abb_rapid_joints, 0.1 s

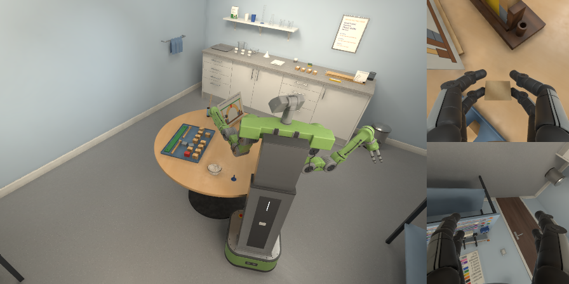R joints 70 8 67 77 129 137 68, 267 -711 342, 24 -66 -71, 94 -3 34, 126, tips 18 -74 147, 18 74 147, -18 74 147, -18 -74 147. L joints 34 22 62 17 72 -121 45, 605 401 113, 31 -40 -86, -83 -55 -4, 39, tips 18 28 147, 18 -28 147, -18 -29 146, -18 29 147. Torso joints 609. Base. Camera -1183 252 1332, 79 11 -61, 18 -98 6
T_ROB_R: MoveAbsJ [70.3,7.5,67.2,77.2,128.9,136.5,67.8], vmax, fine, tool0;
T_ROB_R: g_MoveTo 126.1;
T_ROB_R: Set_thumb [18.4,-73.9,146.7];
T_ROB_R: Set_index [18.4,73.7,146.7];
T_ROB_R: Set_middle [-18.4,73.7,146.7];
T_ROB_R: Set_ring [-18.4,-73.7,146.7];
T_ROB_L: MoveAbsJ [34.4,21.8,62.0,17.4,72.4,-121.0,45.2], vmax, fine, tool0;
T_ROB_L: g_MoveTo 39.5;
T_ROB_L: Set_thumb [18.3,27.8,146.8];
T_ROB_L: Set_index [18.4,-27.7,146.6];
T_ROB_L: Set_middle [-18.4,-28.7,146.1];
T_ROB_L: Set_ring [-18.4,29.0,146.8];
Set_torso [609.0];
Set_base [0.0,0.0,0.0];

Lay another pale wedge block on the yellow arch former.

T_ROB_R: MoveAbsJ [70.3,7.6,67.4,77.1,128.8,136.6,67.7], vmax, fine, tool0;
T_ROB_R: Set_thumb [18.4,-73.8,146.7];
T_ROB_R: Set_index [18.4,73.6,146.7];
T_ROB_R: Set_middle [-18.4,73.6,146.7];
T_ROB_R: Set_ring [-18.4,-73.6,146.7];
T_ROB_L: MoveAbsJ [31.5,22.9,63.2,15.2,73.5,-127.9,43.5], vmax, fine, tool0;
T_ROB_L: g_MoveTo 39.8;
T_ROB_L: Set_thumb [18.3,27.7,146.6];
T_ROB_L: Set_index [18.4,-28.1,146.5];
T_ROB_L: Set_middle [-18.4,-24.1,145.0];
T_ROB_L: Set_ring [-18.4,23.8,145.8];
Set_base [-0.1,0.1,0.0];
